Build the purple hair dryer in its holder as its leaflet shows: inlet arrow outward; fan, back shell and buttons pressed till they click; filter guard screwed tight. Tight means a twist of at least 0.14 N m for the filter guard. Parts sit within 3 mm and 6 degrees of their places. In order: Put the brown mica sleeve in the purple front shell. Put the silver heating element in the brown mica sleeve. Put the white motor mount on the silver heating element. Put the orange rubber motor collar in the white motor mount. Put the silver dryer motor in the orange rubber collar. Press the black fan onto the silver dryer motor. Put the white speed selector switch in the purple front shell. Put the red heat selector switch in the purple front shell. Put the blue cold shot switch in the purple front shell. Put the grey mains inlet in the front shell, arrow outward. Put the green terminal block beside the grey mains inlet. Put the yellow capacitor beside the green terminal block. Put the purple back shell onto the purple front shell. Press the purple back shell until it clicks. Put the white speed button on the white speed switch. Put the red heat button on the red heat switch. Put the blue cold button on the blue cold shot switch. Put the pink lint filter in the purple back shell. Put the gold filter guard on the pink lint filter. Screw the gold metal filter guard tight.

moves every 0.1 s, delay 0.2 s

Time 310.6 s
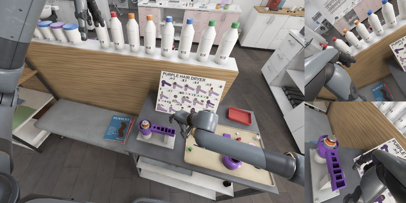C548 R535645338499600504454496589042t516507623i527586625m506544575r487540566e614583259 L450536365500600499490499401096t517513622i529394623m506393625r482393621e400555302

R551513486500518499500
R550513486500517499500
R550513485499517500500
R550513485499518500500
R551513485500518500500
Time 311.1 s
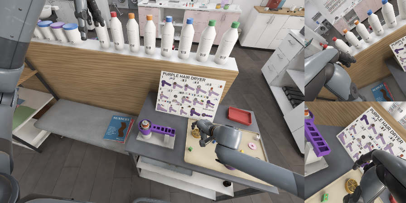C548 R565652329500600503489497599042t516507623i527586625m506544575r487540566e623576237 L450536365500600499490499401096t517513622i529394623m506393625r482393621e400554302

R551513485500518500500e504488478
R550513486500518499500e503488482
R550513486500518499500
R551513485500518500500
R551513485500518500500
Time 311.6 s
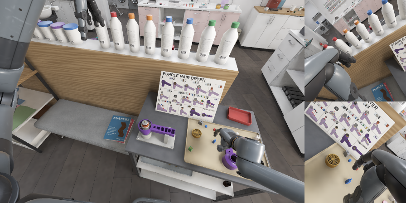C548 R592659321501600503522497597042t516507623i527586625m506544575r487540566e624570225 L450536365500600499490499401096t517513622i529394623m506393625r482393621e400555302

R550512486500517500500
R550513486500518500500
R551513485500518500500e500497493
R550513485500518500500e500498495
R551513486500518499500e498504495
